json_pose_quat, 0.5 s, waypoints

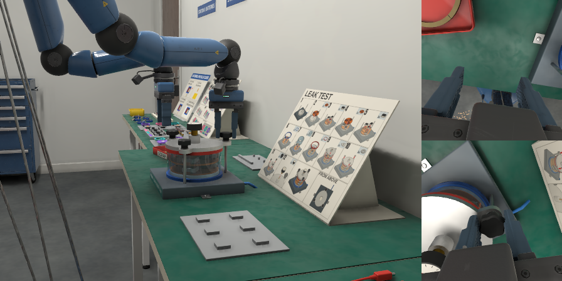R 585 -77 143, 0 0 -100, 92 -39 0, 34. L 461 154 156, 0 0 -100, -6 -100 0, 75. Base. Camera 145 -1206 342, 32 93 -18, 94 -33 1
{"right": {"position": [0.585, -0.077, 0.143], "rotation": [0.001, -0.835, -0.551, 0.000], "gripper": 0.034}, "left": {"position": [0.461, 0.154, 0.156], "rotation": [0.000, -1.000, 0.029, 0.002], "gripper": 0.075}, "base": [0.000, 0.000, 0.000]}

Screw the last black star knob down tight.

{"right": {"position": [0.583, -0.078, 0.143], "rotation": [0.001, -1.000, -0.019, -0.002], "gripper": 0.011}, "left": {"position": [0.460, 0.153, 0.157], "rotation": [0.001, -1.000, 0.029, 0.001]}}
